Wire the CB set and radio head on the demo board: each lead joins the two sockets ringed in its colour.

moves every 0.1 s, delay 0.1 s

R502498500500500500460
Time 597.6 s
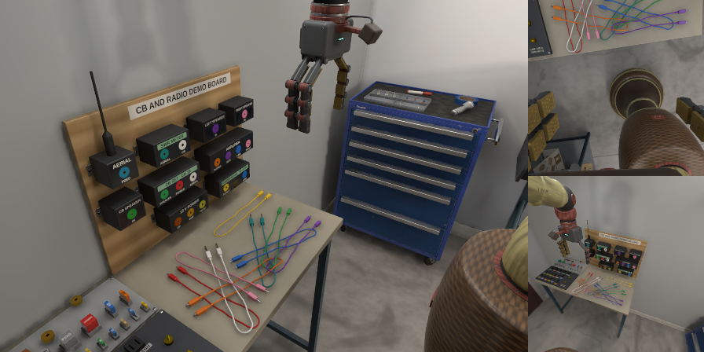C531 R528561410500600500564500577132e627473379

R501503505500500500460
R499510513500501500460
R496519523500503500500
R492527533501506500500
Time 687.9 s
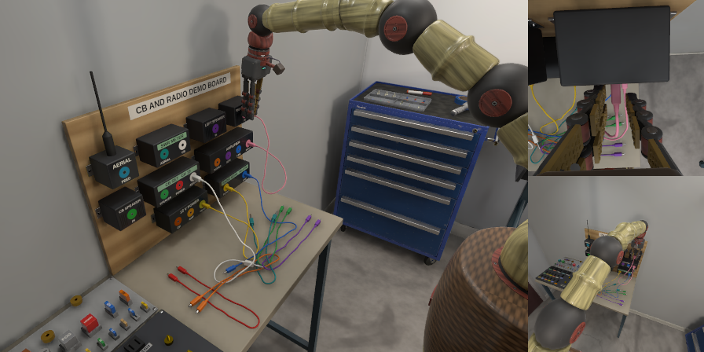C531 R490598520487599509555500583023e576522440

hold
hold
R502490494500500500496
R503480486
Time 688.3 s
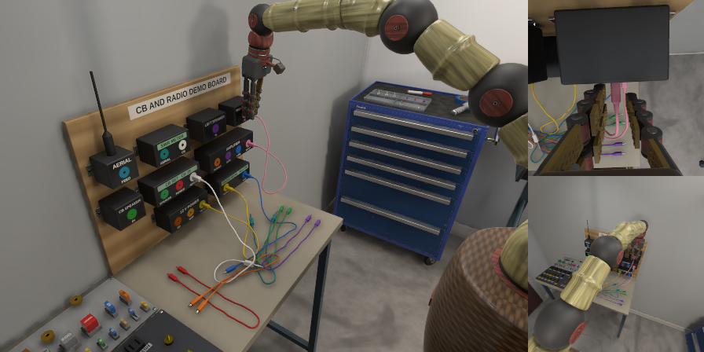C531 R490597519487599509555500583023e576521440

R502468475
R499464465
R495462455
R492464448
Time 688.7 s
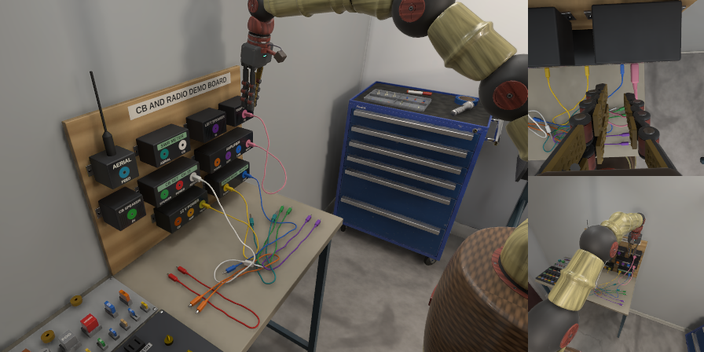C531 R489584506487599510555499583019e579510430

R490467443
R489471441
R488477439
R488482438
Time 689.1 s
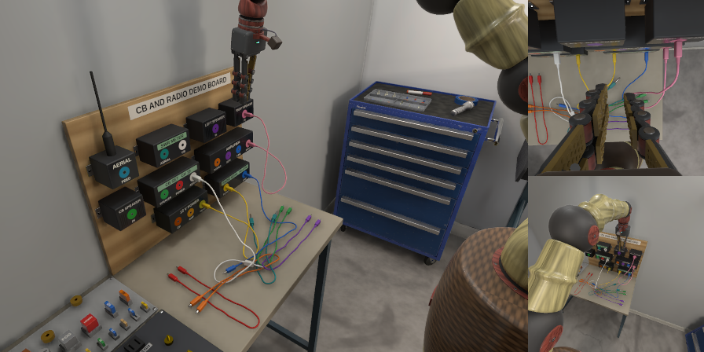C531 R484573482487599510555499583019e581499416

R487488437
R487495437499501500500
R486504437498506500500
R486511439497513500500
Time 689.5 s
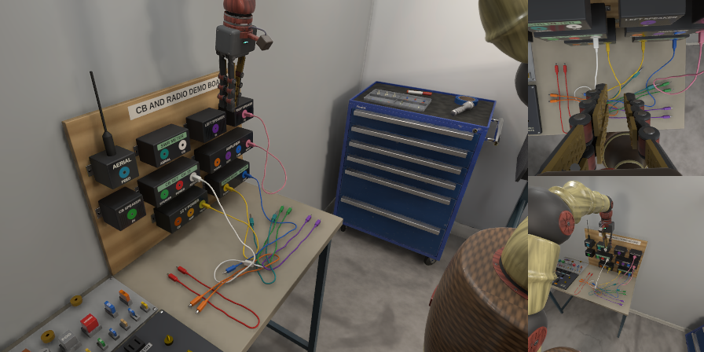C531 R478571456487599510558499581019e582493404

R487519443496522499500
R489526448496530499500
R490533454496535499500
R491538459496538499500
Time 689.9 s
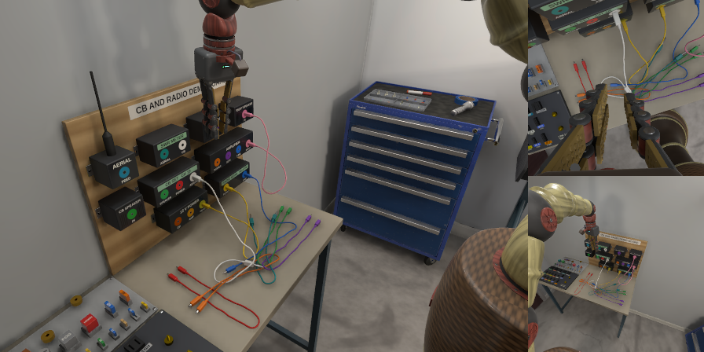C531 R472581434492599510585501553019e577495396

R493544466496539499500
R494548472497539499500
R495551478498539498500
R497554483499539498500
